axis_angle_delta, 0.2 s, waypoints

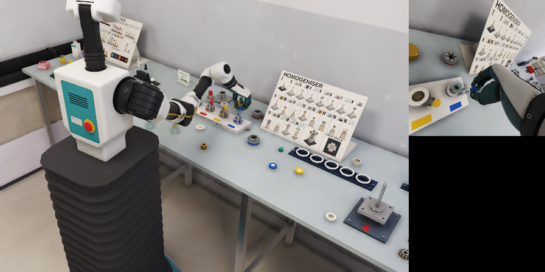R 659 -224 127, 0 0 -100, 60 -80 0, 9, tips 16 34 125, 24 59 126, 6 56 126, -10 41 61, -21 40 55. Base. Camera -822 -894 1017, 72 42 -55, 52 -86 2

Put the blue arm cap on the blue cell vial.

position: -0.1 -0.2 -0.5; rotation: 0.40 0.52 0.75 0.1; gripper: 0.0; thumb: -0.1 0.5 -0.2; index: -0.1 -0.4 -0.1; middle: 0.0 -0.2 -0.1; ring: 0.0 0.0 0.0; little: 0.0 0.0 0.0
base: 0.0 0.0 0.0
